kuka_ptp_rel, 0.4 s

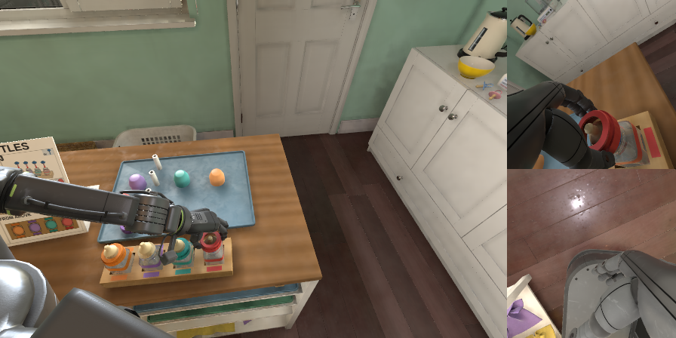R joints 0 26 -72 34 -28 12 -128, 181 -242 505, 47 68 -56, -40 -40 -83, 81, tips 13 -10 103, 18 89 104, 3 90 105, -11 90 102, -24 88 86. L joints 74 80 -119 130 27 -27 42, 348 237 886, 0 0 -100, -76 65 -1, 47, tips 13 -9 104, 20 -68 105, 5 -68 106, -9 -36 47, -18 -35 43. Torso joints 801. Base. Head 22 48. Camera 124 30 1469, 62 25 -74, 38 -93 0

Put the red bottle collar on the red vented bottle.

L: PTP_REL {A1 -1.46, A2 -0.82, A3 0.37, A4 -0.97, A5 -2.14, A6 0.50, A7 1.77}
L: GRIP(31.8)
